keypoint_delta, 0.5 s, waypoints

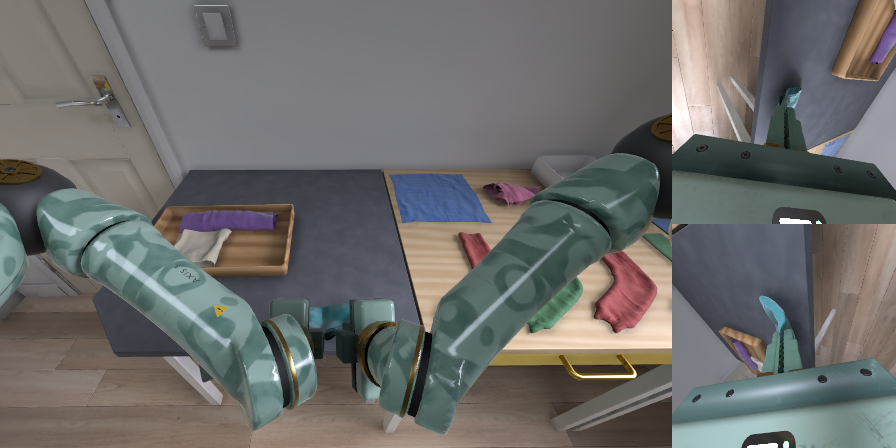R 23 426 211, -25 78 57, 2 59 -80, 3. L -61 431 212, -1 83 56, 0 -56 83, 3. Base. Head 0 42. Camera 501, 0 67 74, 100 0 0

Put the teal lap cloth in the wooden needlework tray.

R464414570502511487502504493 L465416570503509488503503494 B500500500
